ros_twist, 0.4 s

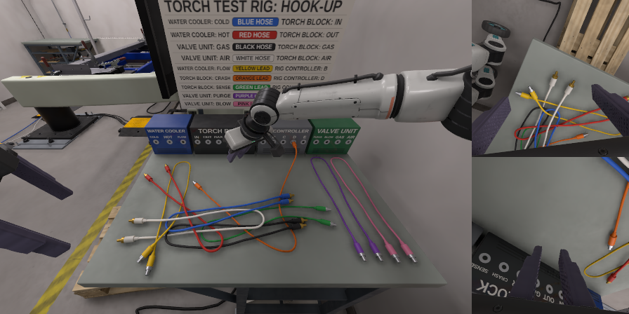R 604 -12 109, 41 25 -88, -53 85 0, 27. L 340 331 187, 11 -17 -98, 84 54 0, 128. Base. Head -2 41. Camera 154 -2 492, 76 -2 -65, -3 -100 0

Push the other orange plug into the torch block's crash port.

right_twist: {linear: {x: -0.089, y: 0.248, z: -0.029}, angular: {x: 0.01, y: -0.03, z: 0.43}}
right_gripper: {position: 0.027}
left_twist: {linear: {x: 0.000, y: 0.000, z: 0.000}, angular: {x: 0.00, y: 0.00, z: 0.00}}
left_gripper: {position: 0.128}
cmd_vel: {linear: {x: 0.000, y: 0.000}, angular: {z: 0.000}}
head: {pan: 0.00, tilt: 0.00}
